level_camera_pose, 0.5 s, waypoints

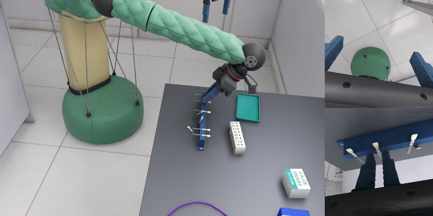R 174 699 940, -57 82 7, -12 0 -99, 13. L 225 542 1268, 0 100 0, -73 0 -69, 110. Camera 755, 2 62 78, 100 -3 0
R543675485443582507488500401013 L556636567500600500427500431110

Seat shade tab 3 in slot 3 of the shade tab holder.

R543676485443582507489501401013
